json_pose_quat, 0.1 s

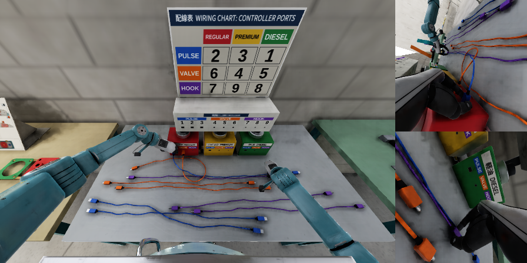R 429 -380 16, 1 -42 -91, 100 1 0, 7, tips 16 31 124, 16 62 125, 7 44 74. L 545 135 63, 39 -13 -91, 26 96 -3, 4, tips 20 -36 123, 16 -65 126, 7 -45 62. Base. Head 0 46. Camera 119 0 661, 69 0 -72, 0 -100 0
{"right": {"position": [0.429, -0.380, 0.016], "rotation": [0.153, 0.688, 0.693, -0.151], "gripper": 0.007, "thumb": [0.016, 0.031, 0.124], "index": [0.016, 0.062, 0.125], "middle": [0.007, 0.044, 0.074]}, "left": {"position": [0.545, 0.135, 0.063], "rotation": [0.205, 0.128, 0.970, -0.040], "gripper": 0.004, "thumb": [0.020, -0.036, 0.123], "index": [0.016, -0.065, 0.126], "middle": [0.007, -0.045, 0.062]}, "base": [0.000, 0.000, 0.000], "head": [0.000, 0.803]}

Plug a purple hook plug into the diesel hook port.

{"right": {"position": [0.429, -0.380, 0.015], "rotation": [0.153, 0.688, 0.694, -0.150], "gripper": 0.004, "thumb": [0.016, 0.035, 0.124], "index": [0.016, 0.059, 0.125], "middle": [0.006, 0.043, 0.074]}, "left": {"position": [0.535, 0.135, 0.080], "gripper": 0.015, "thumb": [0.016, -0.026, 0.124], "index": [0.015, -0.070, 0.125], "middle": [0.007, -0.043, 0.069]}}
